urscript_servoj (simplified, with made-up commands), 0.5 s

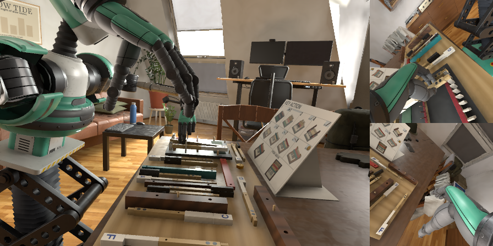R joints 121 98 -71 123 -88 88 -154, 418 -384 304, 1 0 -100, 100 -1 1, 96, tips 15 -12 123, 21 106 124, 4 106 125, -13 107 122, -28 104 102. L joints 74 83 -68 107 123 -69 -76, 439 296 66, 3 -4 -100, -1 100 -4, 7, tips 13 -36 124, 23 -58 125, 6 -58 126, -10 -43 56, -22 -41 51. Torso joints 164. Base. Camera 486 -734 352, -4 98 -20, 100 5 5
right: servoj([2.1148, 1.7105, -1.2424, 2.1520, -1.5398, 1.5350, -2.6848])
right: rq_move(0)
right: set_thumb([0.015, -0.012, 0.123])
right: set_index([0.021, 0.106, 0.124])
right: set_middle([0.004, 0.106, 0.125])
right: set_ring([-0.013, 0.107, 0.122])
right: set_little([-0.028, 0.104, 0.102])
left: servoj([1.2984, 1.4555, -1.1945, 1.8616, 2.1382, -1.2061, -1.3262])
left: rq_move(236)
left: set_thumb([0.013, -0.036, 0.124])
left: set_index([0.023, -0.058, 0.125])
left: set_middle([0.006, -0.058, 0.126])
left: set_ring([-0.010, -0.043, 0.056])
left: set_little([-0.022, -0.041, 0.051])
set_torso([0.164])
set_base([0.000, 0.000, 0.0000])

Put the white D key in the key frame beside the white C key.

right: servoj([2.1152, 1.7116, -1.2420, 2.1527, -1.5393, 1.5352, -2.6851])
left: servoj([1.2929, 1.4570, -1.1972, 1.8649, 2.1372, -1.1999, -1.3291])
left: rq_move(255)
left: set_thumb([0.017, -0.053, 0.119])
left: set_index([0.022, -0.049, 0.122])
left: set_middle([0.006, -0.050, 0.122])
left: set_little([-0.022, -0.042, 0.051])
set_base([0.000, 0.000, -0.0001])
